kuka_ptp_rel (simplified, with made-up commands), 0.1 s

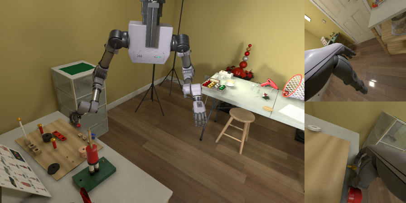R joints -24 25 89 -5 -90 155, 178 -544 -2, 16 -18 -97, -81 -58 -2, 14, tips 16 26 108, 23 67 109, 5 44 74, -11 40 66, -27 38 60. L joints -38 22 132 0 -52 15, 306 344 152, 10 12 -99, -99 6 -9, 96, tips 15 12 123, 26 -105 124, 5 -106 125, -16 -106 122, -40 -102 103. Torso joints 686. Base. Camera 1308 -74 898, -85 9 -51, 5 100 7

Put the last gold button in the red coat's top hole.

R: GRIP(14.0)
R: SET_index({index_x 0.1, index_y -1.0, index_z 0.6})
L: PTP_REL {A1 0.00, A2 0.06, A3 0.01, A4 0.01, A5 -0.01, A6 0.05}
